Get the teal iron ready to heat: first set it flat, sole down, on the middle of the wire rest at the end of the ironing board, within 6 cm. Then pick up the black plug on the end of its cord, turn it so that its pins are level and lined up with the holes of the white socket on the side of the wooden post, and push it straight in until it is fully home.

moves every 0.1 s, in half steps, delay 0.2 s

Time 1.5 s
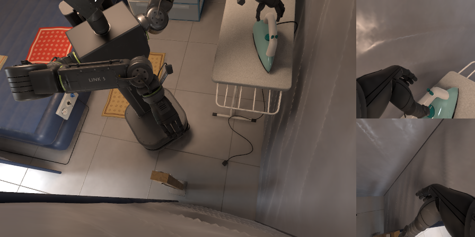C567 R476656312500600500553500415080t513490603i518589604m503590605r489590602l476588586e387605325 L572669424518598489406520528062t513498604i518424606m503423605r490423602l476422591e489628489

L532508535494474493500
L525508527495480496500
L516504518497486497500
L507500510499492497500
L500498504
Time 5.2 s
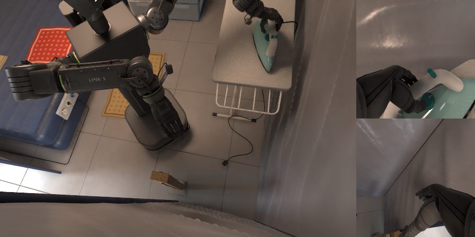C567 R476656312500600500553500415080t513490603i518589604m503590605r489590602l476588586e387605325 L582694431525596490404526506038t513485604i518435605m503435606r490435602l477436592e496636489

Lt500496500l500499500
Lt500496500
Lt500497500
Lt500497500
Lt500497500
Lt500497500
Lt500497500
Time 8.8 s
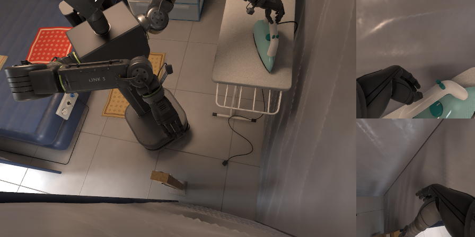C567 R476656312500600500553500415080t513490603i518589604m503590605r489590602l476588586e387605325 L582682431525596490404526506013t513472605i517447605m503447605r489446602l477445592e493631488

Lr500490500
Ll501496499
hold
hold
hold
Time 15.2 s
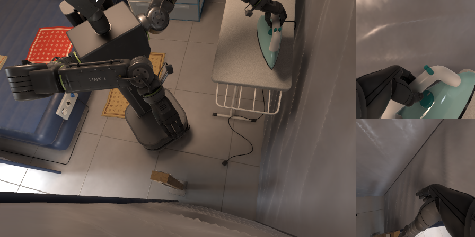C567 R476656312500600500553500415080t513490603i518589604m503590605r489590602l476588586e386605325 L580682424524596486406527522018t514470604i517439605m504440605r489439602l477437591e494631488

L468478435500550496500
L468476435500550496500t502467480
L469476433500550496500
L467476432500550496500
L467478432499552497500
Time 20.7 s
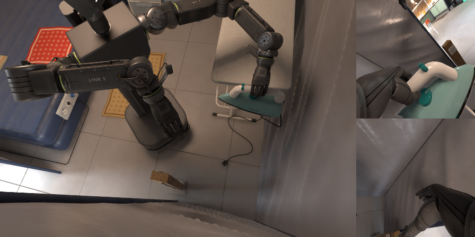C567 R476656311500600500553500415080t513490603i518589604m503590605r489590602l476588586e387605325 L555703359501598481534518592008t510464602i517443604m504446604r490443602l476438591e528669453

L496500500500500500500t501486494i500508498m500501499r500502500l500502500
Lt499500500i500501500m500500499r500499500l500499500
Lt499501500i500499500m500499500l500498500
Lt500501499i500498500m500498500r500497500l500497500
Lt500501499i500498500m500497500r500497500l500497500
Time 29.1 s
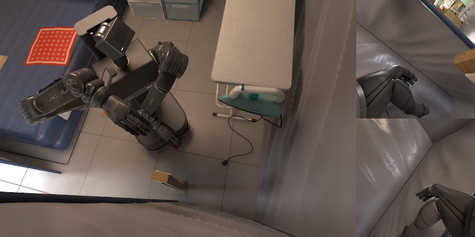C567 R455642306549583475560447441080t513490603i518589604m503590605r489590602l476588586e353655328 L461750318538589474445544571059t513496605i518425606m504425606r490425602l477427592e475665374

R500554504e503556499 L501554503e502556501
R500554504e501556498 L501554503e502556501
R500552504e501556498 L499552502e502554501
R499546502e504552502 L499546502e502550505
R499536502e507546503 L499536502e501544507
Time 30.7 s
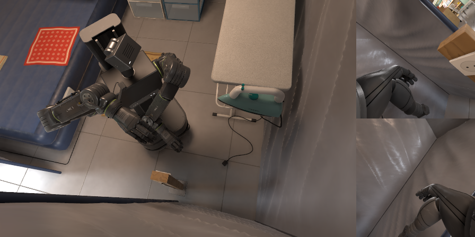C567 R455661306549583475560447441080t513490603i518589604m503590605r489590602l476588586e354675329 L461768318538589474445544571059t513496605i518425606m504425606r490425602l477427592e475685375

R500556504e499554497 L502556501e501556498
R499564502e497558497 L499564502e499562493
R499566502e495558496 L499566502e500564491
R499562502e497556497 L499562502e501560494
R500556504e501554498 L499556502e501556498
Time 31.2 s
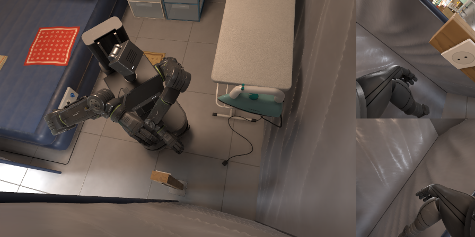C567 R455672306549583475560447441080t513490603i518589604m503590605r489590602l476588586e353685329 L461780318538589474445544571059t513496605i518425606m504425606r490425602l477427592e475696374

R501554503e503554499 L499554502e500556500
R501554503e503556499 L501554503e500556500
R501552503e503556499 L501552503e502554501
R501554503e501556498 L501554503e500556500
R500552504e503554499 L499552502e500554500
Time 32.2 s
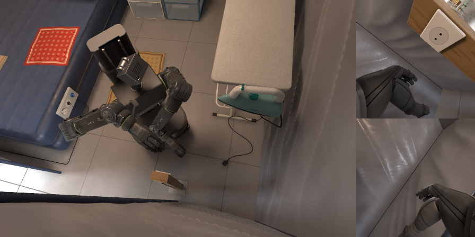C567 R455695306549583475560447441080t513490603i518589604m503590605r489590602l476588586e353708328 L461803318538589474445544571059t513496605i518425606m504425606r490425602l477427592e475719374

R501556503e501556498 L501554503e500556500
R501556503e501556498 L501554503e500556500
R501556503e501556498 L501554503e500556500
R501552503e502554501 L499552502e502556501
R501554503e500556500 L500556500e501556498
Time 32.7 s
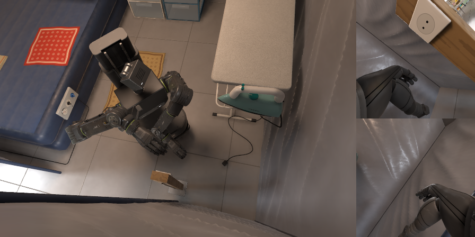C567 R455707306549583475560447441080t513490603i518589604m503590605r489590602l476588586e353720328 L462814318538589474445544571059t513496605i518425606m504425606r490425602l477427592e475730374

R498552504e500554500 L500554500e500556500
R498554504e501556498 L500556500e501556498
R499554502e501556498 L499554502e500556500
R501554503e501556498 L499554502e500556500
R501552503e503554499 L501552503e502554501
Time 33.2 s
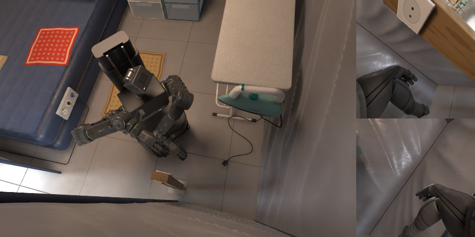C567 R455718306549583475560447441080t513490603i518589604m503590605r489590602l476588586e353731328 L461826318538589474445544571059t513496605i518425606m504425606r490425602l477427592e475742374

R501550503e502554501 L501550503e502552501
R501548503e502552501 L501548503e501552503
R499544502e504552502 L500544500e502548505
R499534502e505546503 L500534500e501542507
R499524502e504532502 L500524500e502530505
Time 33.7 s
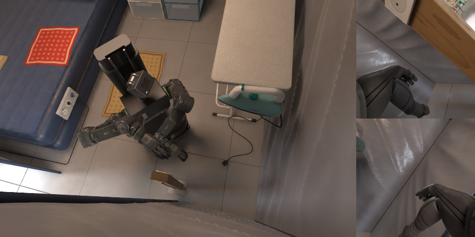C567 R455729306549583475560447441080t513490603i518589604m503590605r489590602l476588586e353742329 L462836319538589474445544571059t513496605i518425606m504425606r490425602l477427592e475752374

hold
hold
R501502503
hold
hold
hold
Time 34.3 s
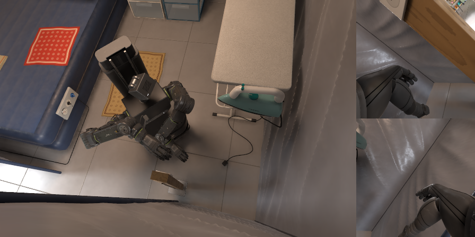C567 R455732306549583475560447441080t513490603i518589604m503590605r489590602l476588586e354746329 L462839318538589474445544571059t513496605i518425606m504425606r490425602l477427592e475756375

L519520502500500504500
L540540503501500507500
L564564505503500512500
L579578506504500515500
L590590506505500518500e600568502
L597596505506500520500e619586513
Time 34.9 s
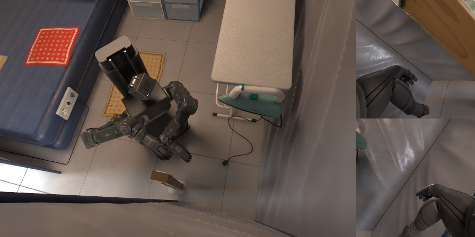C567 R455732306549583475560447441080t513490603i518589604m503590605r489590602l476588586e354746329 L470848319533591476443540572059t513496605i518425606m504425606r490425602l477427592e483761374

L600600507506500520500e624592526
L602600508506500520500e621598538
L602602508504500520500e621610553
L603602506504500520500e618624570
L603602506504500520500e607630583
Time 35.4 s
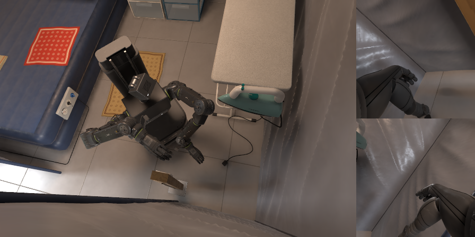C567 R455732306549583475560447441080t513490603i518589604m503590605r489590602l476588586e354746329 L487866319520596480438529573059t513496605i518425606m504425606r490425602l477427592e502775377

L605602507504500520500e591630590
L605600507504500520500e571626590
Re503500499 L605600507504500520500e552618583
L603598506504500520500e535608573
L603596506504500520500e519594555
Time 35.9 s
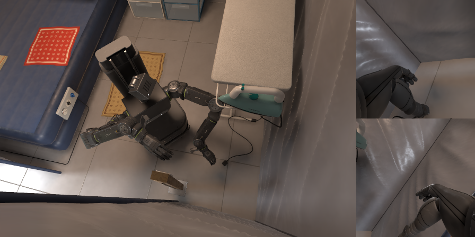C567 R455732306549583475560447441080t513490603i518589604m503590605r489590602l476588586e354746329 L508888320506599484435516574059t513496605i518425606m504425606r490425602l477427592e523800393

L596590507502500519500e506572529
L588582505501500516500e498554510
L573568503502500514500e494548504
L564558501501498512500
L551546499500498509500
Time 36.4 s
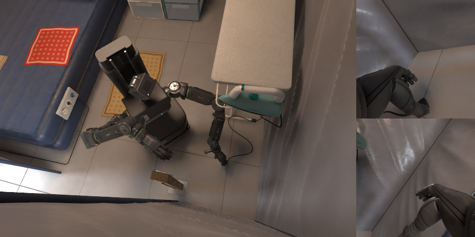C567 R455732306549583475560447441080t513490603i518589604m503590605r489590602l476588586e354746329 L528909322492599488434504575059t513496605i518425606m504425606r490425602l477427592e527819403

L540536499501498507500
L523520497500500504500
L512508499
hold
hold
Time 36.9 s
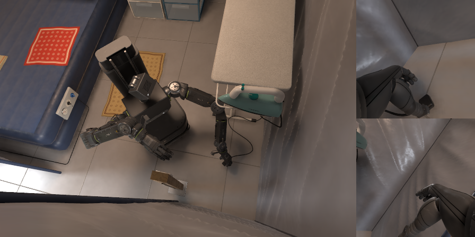C567 R455732306549583475560447441080t513490603i518589604m503590605r489590602l476588586e353746329 L536916322487599489434499575059t513496605i518425606m504425606r490425602l477427592e525824401

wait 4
L498498499
hold
hold
L502522501497500501500t500496500i500504500m500504500r500504500l499501500
L504544502
L505568504495502502500t500499500i500499500m500500499
L505574504t501486499i500506500m500504499
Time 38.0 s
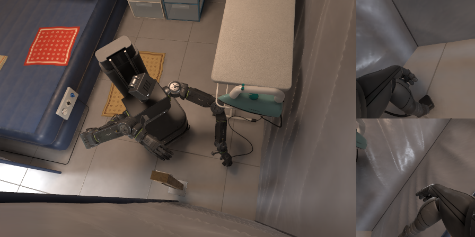C567 R455732306549583475560447441080t513490603i518589604m503590605r489590602l476588586e353746329 L536919322486598488434500575053t513493605i518428606m504428606r490428602l477430593e524826401

L504572506t500499500i500501500m500501500l500496499
L501564503t501486498i500507499m500505499l500497499
L500550500t499506500i500498499m500499500l499497499
L500536500i500498500l499497499
L500520500l499497499
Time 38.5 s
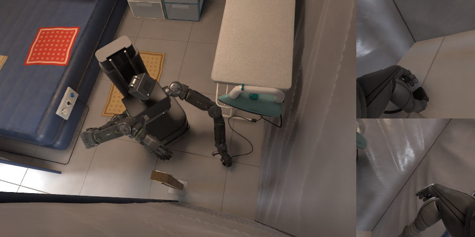C567 R455732306549583475560447441080t513490603i518589604m503590605r489590602l476588586e353746329 L537933322485598487434500575040t513484604i518433605m504432605r490429602l478429593e519838398

hold
hold
hold
hold
Lt500495500i500505500m500505500r500505500l499500499
Ll499500499
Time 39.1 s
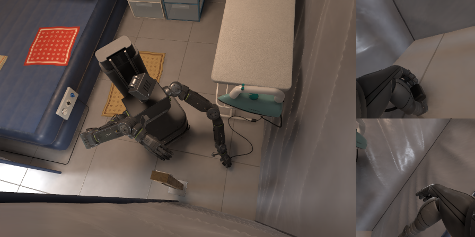C567 R455732306549583475560447441080t513490603i518589604m503590605r489590602l476588586e353746329 L537936322486598486434501575051t512492604i518429605m504429605r490429602l477429593e517841398

Lt500495500i500505500m500505500r500505500l499499499
Lt500496500i500505500m500505500r500505500l500498498
Lt500496500i500506500m500505500r500505500
Lt500496500i500506500m500505500r500505500l500497499
Lt500496500i500506500m500505500r500505500l499494499
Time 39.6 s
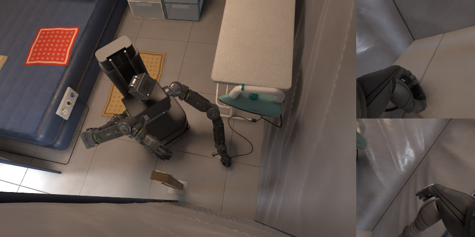C567 R455732306549583475560447441080t513490603i518589604m503590605r489590602l476588586e353746329 L537936322486598486434501575038t512486605i518436606m504436605r490436602l478431593e517841398

Lt500499500i500501500m499500500r500506500l500497500
Lt501492499i500504499m500500499r500501500
Lt501484497i500507498m500502499r500501500
Lt501479495i500509498m500504499r500502499
Lt501481496
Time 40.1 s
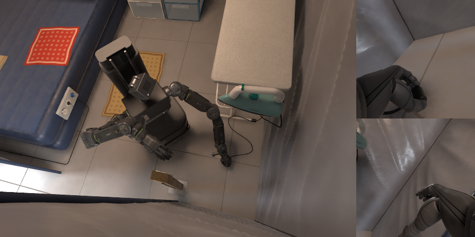C567 R455732306549583475560447441080t513490603i518589604m503590605r489590602l476588586e353746329 L537936322486598486434501575034t513485605i518440606m503439605r489440602l477426592e517841398

Li499511497m500505499
hold
hold
hold
R497496501 L499496502
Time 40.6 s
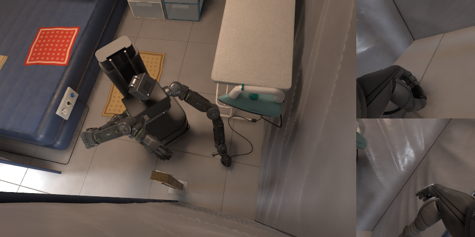C567 R455732306549583475560447441080t513490603i518589604m503590605r489590602l476588586e353746329 L537936322486598486434501575032t513484605i517440605m503440605r489440602l477426592e517841398

R497488501e503492499 L499486502t500481495e501488498
R497474501e503478499 L500474500e501474498
R499460502e503462499 L500458500e499460497
R499446502e504450500 L500444500e501448498
R499434502e506444501 L500430500e505436503
R499434502e506444501 L500432500e504438502
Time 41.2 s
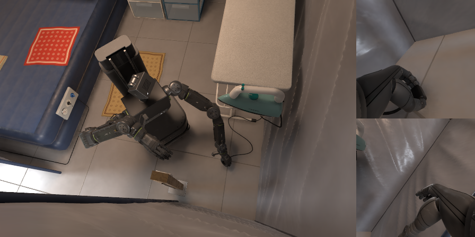C567 R455726306549583475560447441080t513490603i518589604m503590605r489590602l476588586e354741329 L537931322486598486434501575032t513484604i517440605m503440605r489440602l477426592e518835398

R499440502e504444500 L500438500e502442501
R497444501e501446498 L500444500e499446497
R497444501e501446498 L499444502e499446497
R497444501e501446498 L497442501t499482496i500511498e499444497
R499444502e501446498 L498442499e499444497
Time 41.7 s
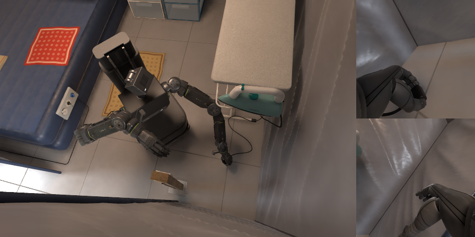C567 R455714306549584475560447441080t513490603i518589604m503590605r489590602l476588586e354729329 L537918322486598486434501575032t513484604i517440605m503440605r489440602l477426592e518823398

R499444502e503446499 L500442500e499446497
R497444501e503446499 L500444500e498446499
R497446501e501446498 L499446502e498448499
R497446501e501446498 L499446502e498448499
R497446501e501446498 L500444500e499446497
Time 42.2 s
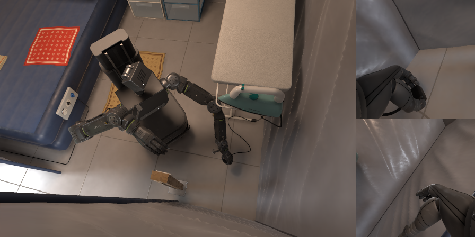C567 R455704306549584475560447441080t513490603i518589604m503590605r489590602l476588586e354720329 L537908322486598486434501575032t512484604i518440606m503440605r489440602l477426592e519814398

R499446502e501446498 L500444500e499446497
R499448502e501446498 L498446499e497448497
R499454502e497448497 L497452501e494454495
R497466501e495458497 L499464502e492464494
R497480501 Le494480495
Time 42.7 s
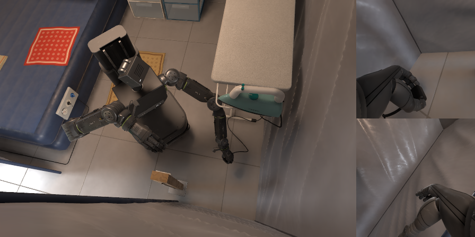C567 R455692306549583475560447441080t513490603i518589604m503590605r489590602l476588586e354707329 L537896322485598486434501575032t512484604i518440606m503440605r489440602l477426592e518801398

L500490500
hold
hold
hold
hold
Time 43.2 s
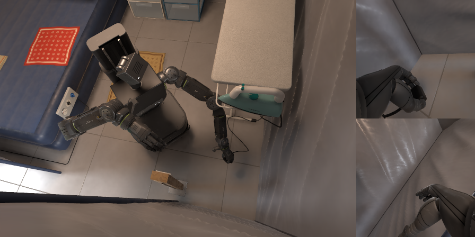C567 R455690306549583475560447441080t513490603i518589604m503590605r489590602l476588586e353703329 L537894322485598486434501575032t512484604i518440606m503440605r489440602l477426592e517798397

L482476505492496503500t501478494i500512497m500506498
L464454507485494509500t501477494
L443426509475490515500
L430406508467488518500i499513497r501503499e534492593
L421394508464486521500
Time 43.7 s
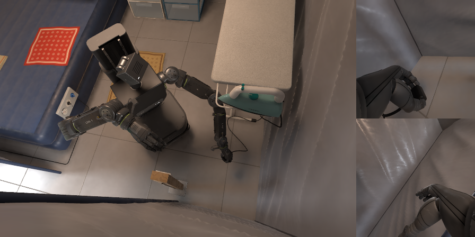C567 R455690306549583475560447441080t513490603i518589604m503590605r489590602l476588586e353703329 L532888323482596480432503573031t512484604i518440606m503440605r489440602l477426592e521797405

L414386509461484522500
L412382510460484524500
L412382510458484525500
L410382509458484525500e501506564
L407384510458484525500e496508551
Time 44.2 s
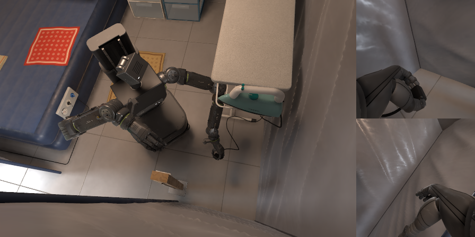C567 R455690306549583475560447441080t513490603i518589604m503590605r489590602l476588586e354703329 L515865324472584453423510563031t512484604i517441606m503440605r490440602l477426592e525797424

L406386507458484525500e494512537
L406386503460484525500
L405388496460486525500
L403390491460486525500
L402392483460486524500e476544471
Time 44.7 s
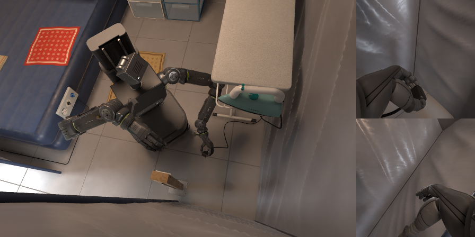C567 R455690306549583475560447441080t513490603i518589604m503590605r489590602l476588586e354703329 L498844324467565431415513552031t512484604i517441606m503440605r490440602l477426592e524799431

L401392481460484524500e470550455
L400392478460484524500e456564447
L401392476460484524500e430590446
L403394477460486524500e402610446
L403394477460484524500e373620446
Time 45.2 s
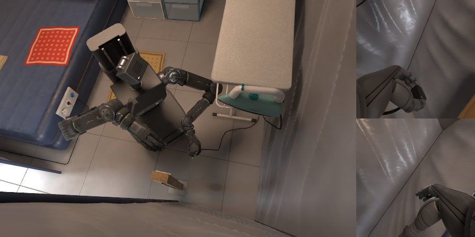C567 R455690306549583475560447441080t513490603i518589604m503590605r489590602l476588586e354703329 L476818320468535412408510538031t512484604i517441606m503440605r490440602l477426592e517811424

L407396477463484523500e348616443
L411402474464484521500e328602443
L420414468469486519500e335576442
L429428458473488516500
L446448451480492510500
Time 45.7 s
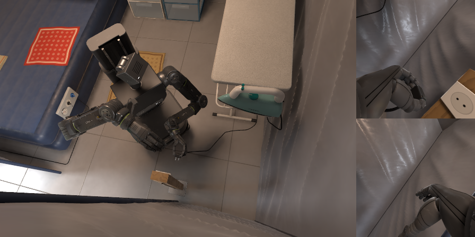C567 R455690306549583475560447441080t513490603i518589604m503590605r489590602l476588586e354703329 L457797314474507404404503526031t511484604i517441606m503440605r490439602l477426592e487833412

L459468446488496508500t503477494r500502500
L474484451
L485492460
L491496476
L496498489498500499500
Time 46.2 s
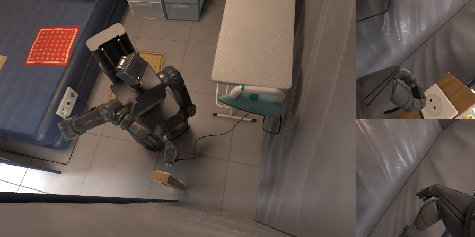C567 R455690306549583475560447441080t513490603i518589604m503590605r489590602l476588586e354703329 L449790304478497403403500522031t512484604i517441606m503440605r490439602l477426592e473834401

hold
hold
hold
hold
hold
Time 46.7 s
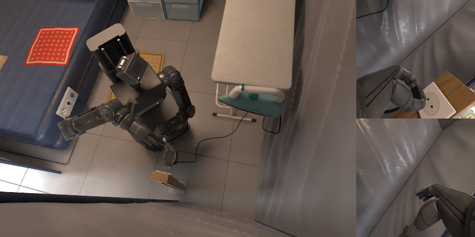C567 R455690306549583475560447441080t513490603i518589604m503590605r489590602l476588586e354703329 L449790302478496403403500522031t512484604i517440606m503440605r490439602l477426592e472834399

hold
L501498503
hold
hold
hold
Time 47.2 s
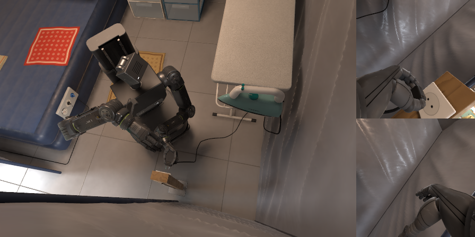C567 R455690306549583475560447441080t513490603i518589604m503590605r489590602l476588586e354703329 L449790302478497403403500522031t512484604i517440606m503440605r490439602l477426592e472834400

hold
hold
hold
hold
hold
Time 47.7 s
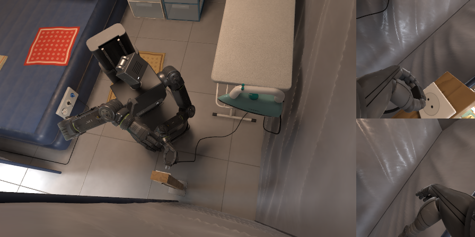C567 R455690306549583475560447441080t513490603i518589604m503590605r489590602l476588586e354703329 L449790302478497403403500522031t512484604i517440606m503440605r490439602l477426592e472834400

hold
hold
hold
hold
hold
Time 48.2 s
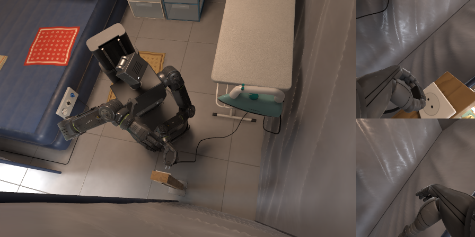C567 R455690306549583475560447441080t513490603i518589604m503590605r489590602l476588586e354703329 L449790302478497403403500522031t512484604i517440606m503440605r490439602l477426592e472834400

hold
L492494494495500502500
L484490486489500504500e489498486
L481490480489500506500e485496480
L484492477491500505500
L490494480
L492496483
